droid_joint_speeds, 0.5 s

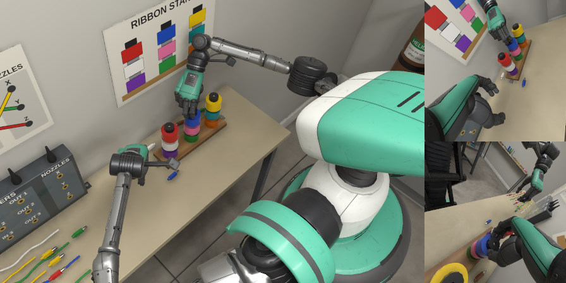R joints 75 21 -68 49 105 -91 -90, 542 -96 163, 0 0 -100, -44 90 0, 26, tips 15 26 124, 23 67 125, 6 67 125, -10 40 64, -21 39 57. L joints 64 70 -69 119 74 -53 9, 452 183 188, 1 0 -100, -76 65 -1, 47, tips 15 -16 124, 24 -77 125, 6 -78 126, -10 -41 66, -21 -39 59. Torso joints 362. Base. Camera -37 485 1081, 39 -46 -80, -71 -70 7

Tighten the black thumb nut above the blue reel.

[-0.13, 0.38, -0.01, 0.65, -0.09, 0.58, 0.92, 0.89, 0.000, 0.003, -0.001, 0.001, -0.005, 0.000, 0.001, -0.003, 0.000, 0.000, 0.000, -0.009, 0.000, 0.001, -0.007, 0.00, -0.01, 0.00, 0.00, -0.01, -0.01, 0.01, 0.52, 0.000, 0.000, 0.000, 0.000, 0.000, 0.000, 0.000, 0.000, 0.000, 0.000, 0.000, 0.000, 0.000, 0.000, 0.000, 0.000, 0.000, 0.000, 0.000]
